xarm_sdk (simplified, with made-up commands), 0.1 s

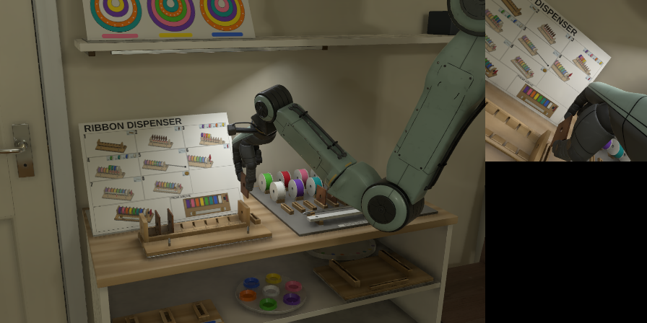R 644 51 127, 5 -2 -100, 94 -33 6, 28, tips 20 24 149, 19 88 150, 8 54 76, -13 51 67. Base. Camera -320 851 542, 74 -61 -28, -64 -77 0
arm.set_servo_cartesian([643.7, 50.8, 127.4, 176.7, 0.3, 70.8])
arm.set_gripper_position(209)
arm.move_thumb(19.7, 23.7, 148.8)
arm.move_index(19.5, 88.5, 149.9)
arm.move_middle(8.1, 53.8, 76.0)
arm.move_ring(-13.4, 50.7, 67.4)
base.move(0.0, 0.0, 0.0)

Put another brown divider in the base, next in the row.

arm.set_servo_cartesian([652.6, 100.6, 126.9, 175.8, 0.1, 71.1])
arm.set_gripper_position(96)
arm.move_thumb(20.7, 36.3, 146.9)
arm.move_index(21.6, 76.4, 147.9)
arm.move_middle(8.2, 53.3, 76.3)
arm.move_ring(-13.4, 50.7, 67.3)
